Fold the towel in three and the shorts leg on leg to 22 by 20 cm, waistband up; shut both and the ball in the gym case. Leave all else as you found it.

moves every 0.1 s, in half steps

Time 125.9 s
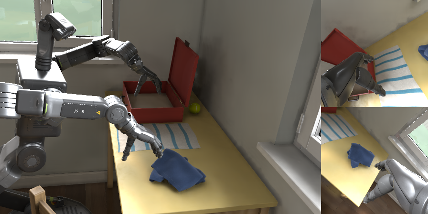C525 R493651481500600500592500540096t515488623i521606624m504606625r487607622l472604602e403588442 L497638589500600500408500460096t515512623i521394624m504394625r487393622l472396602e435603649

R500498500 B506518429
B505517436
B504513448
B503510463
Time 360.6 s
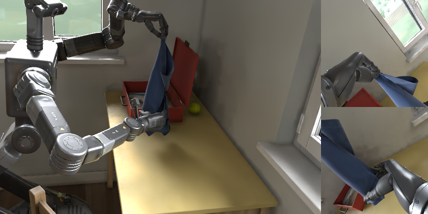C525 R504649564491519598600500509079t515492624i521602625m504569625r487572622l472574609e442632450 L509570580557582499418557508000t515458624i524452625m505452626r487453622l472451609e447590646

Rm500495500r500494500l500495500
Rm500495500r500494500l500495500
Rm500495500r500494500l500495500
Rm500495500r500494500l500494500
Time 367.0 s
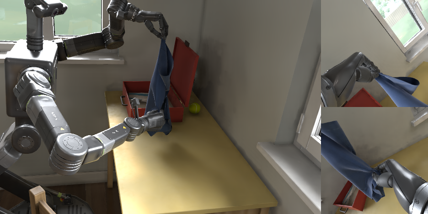C525 R504649564491519598600500509000t521563616i521585629m504543624r487569622l473571610e442632450 L509570580557582499418557508000t515458624i524452625m505452626r487453622l472451609e447590646

hold
hold
hold
hold
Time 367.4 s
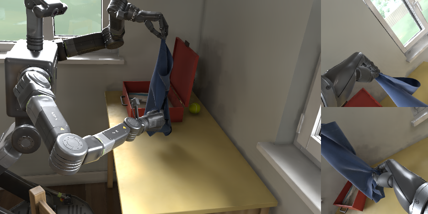C525 R504649564491519598600500509000t521563616i521585629m504543624r487569622l473571610e442632450 L509570580557582499418557508000t515458624i524452625m505452626r487453622l472451609e447590646

hold
hold
hold
hold
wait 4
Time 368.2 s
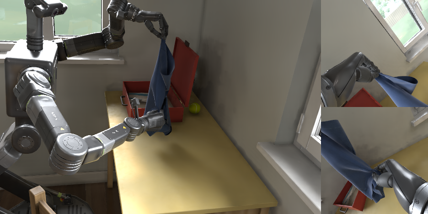C525 R504649564491519598600500509000t521563616i521585629m504543624r487569622l473571610e442632450 L509570580557582499418557508000t515458624i524452625m505452626r487453622l472451609e447590646

hold
hold
hold
hold
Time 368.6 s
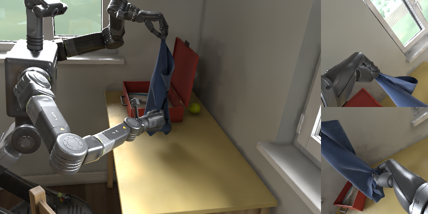C525 R504649564491519598600500509000t521563616i521585629m504543624r487569622l473571610e442632450 L509570580557582499418557508000t515458624i524452625m505452626r487453622l472451609e447590646

hold
hold
hold
hold
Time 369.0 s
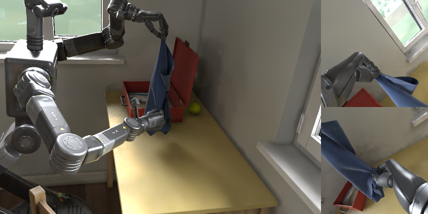C525 R504649564491519598600500509000t521563616i521585629m504543624r487569622l473571610e442632450 L509570580557582499418557508000t515458624i524452625m505452626r487453622l472451609e447590646

hold
hold
hold
hold
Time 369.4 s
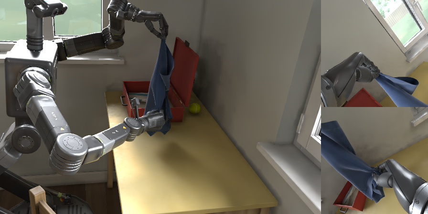C525 R504649564491519598600500509000t521563616i521585629m504543624r487569622l473571610e442632450 L509570580557582499418557508000t515458624i524452625m505452626r487453622l472451609e447590646

hold
hold
hold
hold
hold
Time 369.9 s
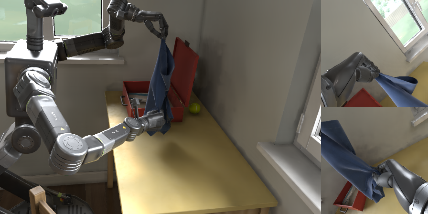C525 R504649564491519598600500509000t521563616i521585629m504543624r487569622l473571610e442632450 L509570580557582499418557508000t515458624i524452625m505452626r487453622l472451609e447590646

hold
hold
hold
hold
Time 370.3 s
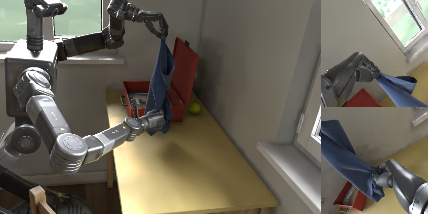C525 R504649564491519598600500509000t521563616i521585629m504543624r487569622l473571610e442632450 L509570580557582499418557508000t515458624i524452625m505452626r487453622l472451609e447590646

hold
hold
hold
hold
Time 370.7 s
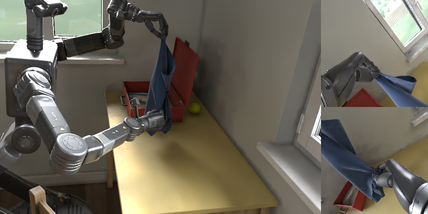C525 R504649564491519598600500509000t521563616i521585629m504543624r487569622l473571610e442632450 L509570580557582499418557508000t515458624i524452625m505452626r487453622l472451609e447590646

hold
hold
hold
hold
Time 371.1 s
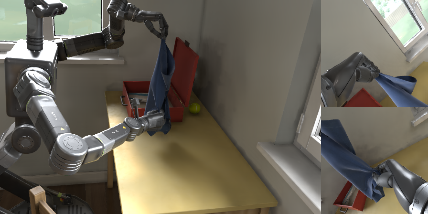C525 R504649564491519598600500509000t521563616i521585629m504543624r487569622l473571610e442632450 L509570580557582499418557508000t515458624i524452625m505452626r487453622l472451609e447590646

hold
hold
hold
hold
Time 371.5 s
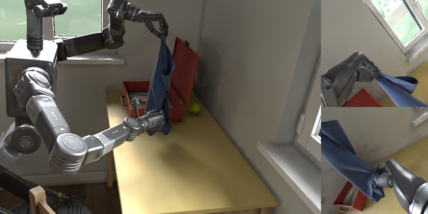C525 R504649564491519598600500509000t521563616i521585629m504543624r487569622l473571610e442632450 L509570580557582499418557508000t515458624i524452625m505452626r487453622l472451609e447590646

hold
hold
hold
hold
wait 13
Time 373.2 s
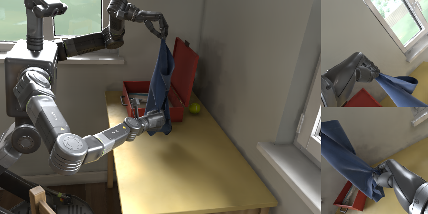C525 R504649564491519598600500509000t521563616i521585629m504543624r487569622l473571610e442632450 L509570580557582499418557508000t515458624i524452625m505452626r487453622l472451609e447590646

hold
hold
hold
hold
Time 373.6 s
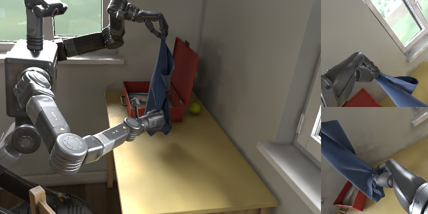C525 R504649564491519598600500509000t521563616i521585629m504543624r487569622l473571610e442632450 L509570580557582499418557508000t515458624i524452625m505452626r487453622l472451609e447590646

hold
hold
hold
hold
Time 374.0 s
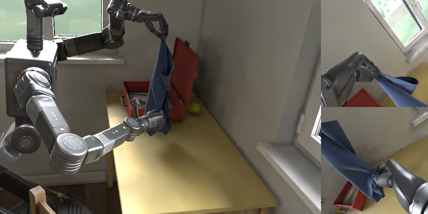C525 R504649564491519598600500509000t521563616i521585629m504543624r487569622l473571610e442632450 L509570580557582499418557508000t515458624i524452625m505452626r487453622l472451609e447590646

hold
hold
hold
hold
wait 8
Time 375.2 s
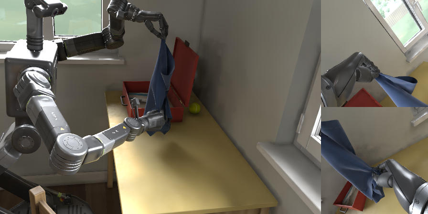C525 R504649564491519598600500509000t521563616i521586629m504543624r487569622l473571610e442632450 L509570580557582499418557508000t515458624i524452625m505452626r487453622l472451609e447590646

Re497510501
hold
hold
Re495512503
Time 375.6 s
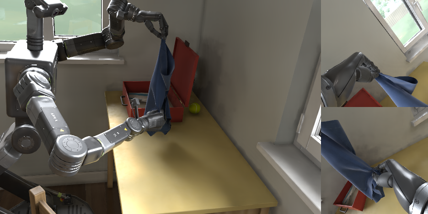C525 R504649564491519598600500509000t521563616i521586629m504543624r487569622l473571610e441634450 L509570580557582499418557508000t515458624i524452625m505452626r487453622l472451609e447591646

hold
Re493516502
hold
Re493518502
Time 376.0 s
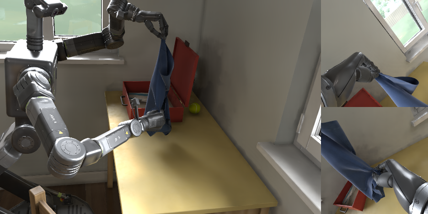C525 R504649563491519598600500509000t521563616i521586629m504543624r487569622l473571610e440636450 L509570580557582499418557509000t515458624i524452625m505452626r487453622l472451609e447591646

hold
Re490526505
Re487532506
Re484540510
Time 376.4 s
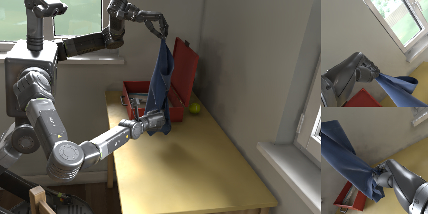C525 R504649564491519598600500509000t521563616i521586629m504543624r487569622l473571610e438641451 L509570580557582499418557508000t515458624i524452625m505452626r487453622l472451609e447590646

Re484542512
Re482548517
R499498497498500499500 L495498503
R501496492496500499500 L492498504499500502500
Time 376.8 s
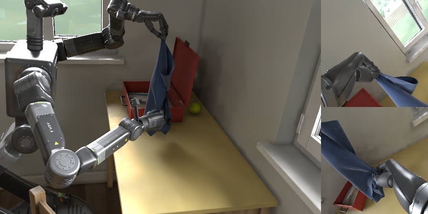C525 R504649563491519598600500509000t521563616i521586629m504543624r487569622l473571610e435649454 L509570580557582499418557508000t515458624i524452625m505452626r487453622l472451609e447591646

R503492484492500498500e499482489 L492498506497500501500
R504492482490498497500 L492500506497500501500
R505490478489498494500 L490502505496500501500
R506490475489498494500 L490502505
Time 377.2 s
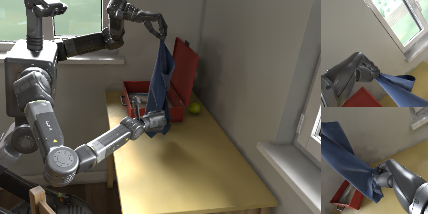C525 R505649560491524597600498510000t521563616i521586629m504543624r487569622l473571610e435644451 L508570581557582498418557508000t515458624i524452625m505452626r487453622l472451609e447591647

R507488471487496494500 L489502507495502503500
R508484469485496493500 L487502506e494494513
R507482466483496493500 L486502506495500503500e493494517
R507480464482498492500 L485502508495500503500e490488518
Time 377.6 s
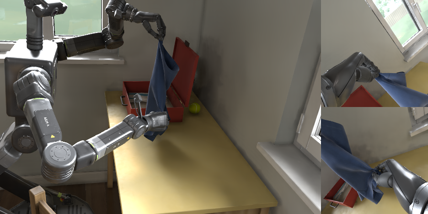C525 R507647553490535593599495513000t521563616i520586629m504543624r487569622l473571610e435638448 L506571582555583495417556507000t515458624i524452625m505452626r487453622l472451609e446591650

R508480461482498492500 L485506508492500504500
R511474459480498489500 L483502507493502502500
R511476459480496489500 L483506507492502504500
R511470459478496489500 L484504510492502504500
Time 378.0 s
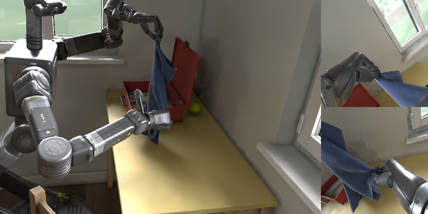C525 R509643544491547588598490515000t521563616i520586629m504543624r487569622l473571610e433632445 L503573583553584490416554505000t515458624i524452625m505452626r487453622l472451609e445592652

R510466461478496489500 L484504510493500502500
R508466463478498489500 L482506509493500502500
R507464464480498489500 L482506509493502502500
R507464464480498489500 L484506510492502504500
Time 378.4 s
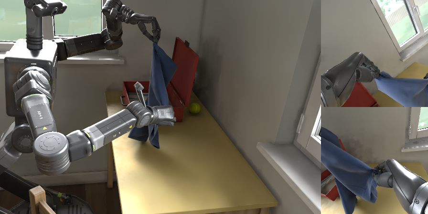C525 R512638536493560579597486519000t521563616i520586629m504543624r487569622l473571610e433627443 L500575584552584486415553503000t515458624i524452625m505452626r487453622l472451609e444594655

R508460467478498489500 L484504510492500504500
R508458467479500487500 L483504507492500504500
R506458468479500487500 L483504507493500502500
R505458470481500488500 L482506509493502502500
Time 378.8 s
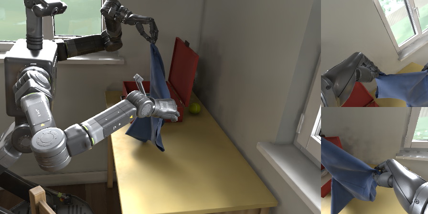C525 R514631529498571570596481522000t521563616i520586629m504543624r487569622l473571610e433623442 L497576585550585481414551500000t515458624i524452625m505452626r487453622l472451609e444597656

R504454474481498488500 L482506509492502504500
R503452476479500487500 L482506509492502504500
R501450477479500487500 L482504509493500502500
R500450479481500488500 L482506509493500502500
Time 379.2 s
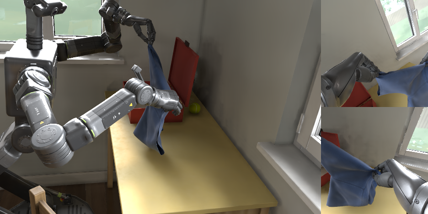C525 R515622523505580559594476525000t521563615i520586629m504543624r487569622l473571610e434620442 L495578586548585477413549499000t515458624i524452625m505452627r487453622l472451609e443599659

R500448481481500488500 L482506509493500502500
R499446483479502487500 L484506510492500504500
R498444487479502487500 L484504510491500503500
R499444489481502486500 L482506509491500503500
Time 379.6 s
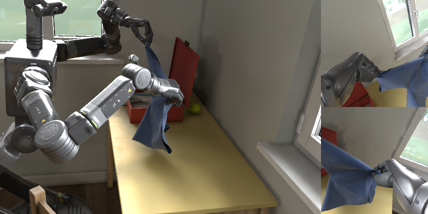C525 R516612519512587548592472528000t521564615i521586629m504543624r487569622l473571610e437618444 L492579587546584472412547496000t515457624i524452625m505452627r487453622l472451609e443602661

R496444492481502486500 L482506509493502502500
R494442492481502486500 L482506509493502502500
R493440496481502486500 L482506509493500502500
R492440498481502486500 L482506509491500501500
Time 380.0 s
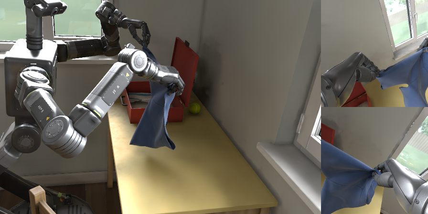C525 R516603517520590537589467531000t521564615i521586629m504543624r487569622l473571610e442615446 L489581588545583468411546495000t515457624i524452625m505452627r487453622l472451609e442605663

R492444499483502486500 L482506509491500501500
R493446502483504486500 L482506509493500502500
R492450504485504487500 L484504510493500502500
R490452505485504487500 L487504508493500502500
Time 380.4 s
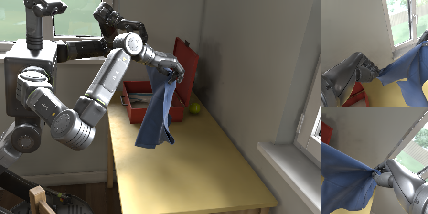C525 R515591516531592525586462534000t522564615i521586629m504543624r487569622l473571610e447611450 L486583590544582463411544492000t515457624i524452625m505452627r487453622l472451609e441608664

R489458507487502489500 L487504506495500503500
R489460507488502490500 L487502506495500503500
R491464508490502491500 L487502506e494500513
R492468506492502491500e512482510 L489502507496500501500e494502511
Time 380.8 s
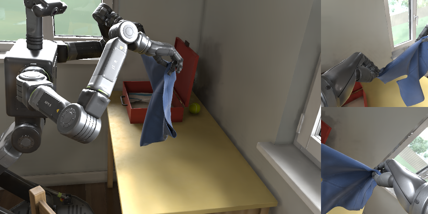C525 R514585517537591518584459536000t522564615i521586629m504543624r487569622l473571610e451607453 L485584590543581460410543490000t515457624i524452625m505452627r487453622l472451609e440609666

R491472508494502494500 L490502505
R492474506496502494500 L492500506496500501500
R494482504497502497500 L492500504
hold
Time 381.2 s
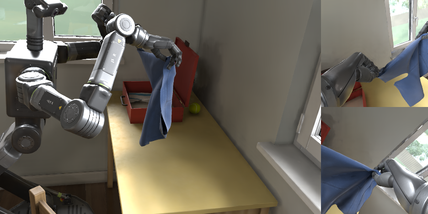C525 R513579518541590513583458536000t522564615i521586629m504543624r487569622l473571610e452604455 L483584591543580458410542489000t515457624i524452625m505452627r487453622l472451609e439610667

R497496501
hold
hold
hold
